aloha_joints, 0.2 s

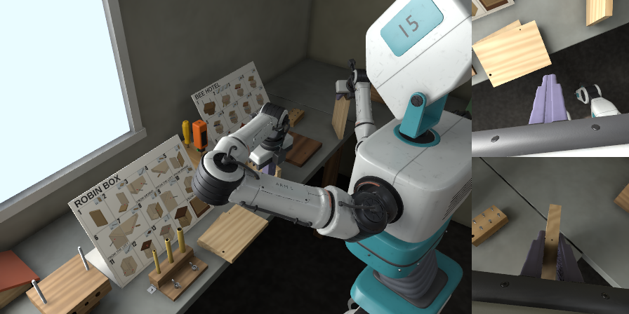R joints 46 1 37 88 154 79 -5, 610 -556 168, 54 -46 -71, -65 -76 0, 18. L joints 123 48 -110 124 -74 75 69, 385 154 231, 12 -11 -99, -5 -99 10, 0. Torso joints 378. Base. Camera -192 797 985, 59 -53 -61, -67 -74 -1
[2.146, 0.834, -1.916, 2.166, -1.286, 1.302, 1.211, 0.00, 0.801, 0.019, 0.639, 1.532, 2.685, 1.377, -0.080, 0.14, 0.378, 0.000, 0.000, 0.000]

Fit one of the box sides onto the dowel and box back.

[2.146, 0.836, -1.917, 2.169, -1.287, 1.302, 1.212, 0.00, 0.840, -0.028, 0.644, 1.557, 2.611, 1.373, -0.125, 0.00, 0.378, 0.000, 0.000, 0.000]
